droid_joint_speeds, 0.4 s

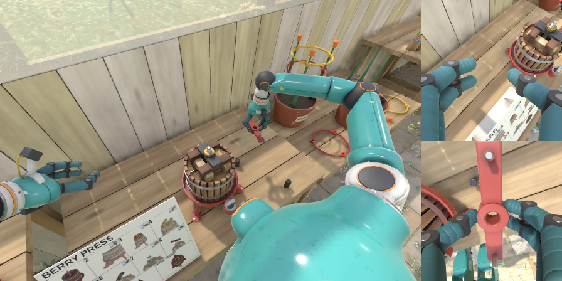R joints 82 76 -66 99 -85 88 -30, 477 -314 273, 0 1 -100, -31 -95 -1, 29, tips 0 -23 145, 12 22 146, -12 23 147. L joints 61 113 -36 112 -40 51 -123, 447 303 492, 50 -59 -64, -77 -64 -1, 37, tips 0 28 145, 12 -26 146, -12 -26 146. Torso joints 476. Base. Camera 58 182 905, 55 -35 -75, -55 -84 -1

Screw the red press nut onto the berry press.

[0.31, -0.36, 0.04, 0.11, 0.10, 0.22, 0.94, 0.89, 0.000, 0.000, 0.000, 0.000, 0.000, 0.000, 0.000, 0.000, 0.000, -0.01, -0.01, 0.00, 0.00, -0.01, 0.00, 0.00, 0.71, 0.000, 0.000, 0.000, 0.000, 0.000, 0.000, 0.000, 0.000, 0.000, 0.002, 0.000, 0.000, 0.000]
